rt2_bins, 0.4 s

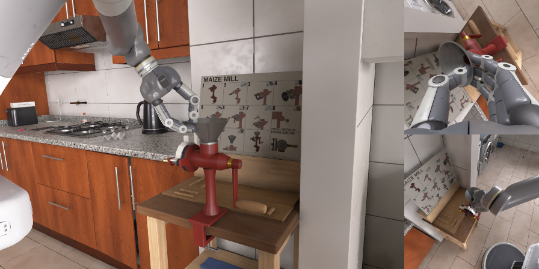R 575 -77 282, 46 -33 -83, -67 48 -56, 0, tips 0 -9 174, 30 5 176, 0 11 177, -30 3 176. Base. Camera 10 -628 389, 73 66 -18, 66 -75 -4

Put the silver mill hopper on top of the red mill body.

0 128 128 128 128 128 128 238 128 103 138 128 143 132 128 147 134 128 145 133 128 128 128
